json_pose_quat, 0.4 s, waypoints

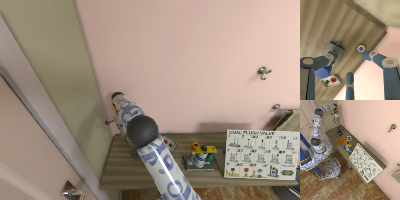R 541 311 193, -1 -1 -100, 100 1 -1, 57, tips 0 -37 147, 32 18 147, -32 18 147. Base. Camera 29 150 775, 83 -1 -55, -2 -100 0
{"arm": {"position": [0.541, 0.311, 0.193], "rotation": [0.001, -0.704, -0.710, 0.006], "gripper": 0.057, "thumb": [0.000, -0.037, 0.147], "index": [0.032, 0.018, 0.147], "middle": [-0.032, 0.018, 0.147]}, "base": [0.000, 0.000, 0.000]}

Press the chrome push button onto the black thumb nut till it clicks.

{"arm": {"position": [0.605, 0.311, 0.050], "rotation": [0.000, -0.704, -0.710, 0.003], "thumb": [0.000, -0.036, 0.147], "middle": [-0.031, 0.018, 0.147]}}
